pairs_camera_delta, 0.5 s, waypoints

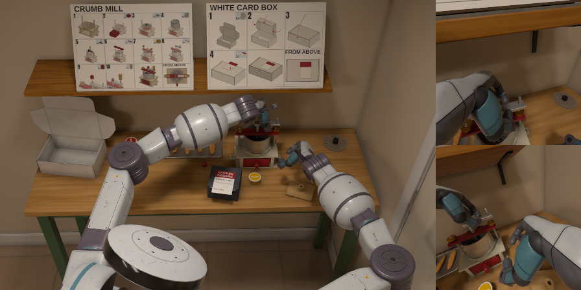R 255 49 1886, -60 24 76, 55 -57 61, 22, tips 24 29 134, 25 88 135, 9 55 93. L 199 -84 1935, 42 60 69, 7 73 -68, 7, tips 24 -38 133, 27 -75 136, 9 -56 79. Base. Camera 2303, 1 -72 -69

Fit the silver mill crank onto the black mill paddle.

R: position x=-1 y=+0 z=-1 grip=+1 thumb thumb_x=+0 thumb_y=-1 thumb_z=+0 index index_x=+0 index_y=+0 index_z=+0 middle middle_x=+0 middle_y=-1 middle_z=-1 | L: position x=+0 y=+7 z=+7 rotation rx=-0.1 ry=+0.3 rz=+0.3 grip=-7 thumb thumb_x=+1 thumb_y=-11 thumb_z=-4 index index_x=+2 index_y=+11 index_z=-5 middle middle_x=+0 middle_y=+0 middle_z=+0 | base forward=+0 left=+0 turn_left=+0.0
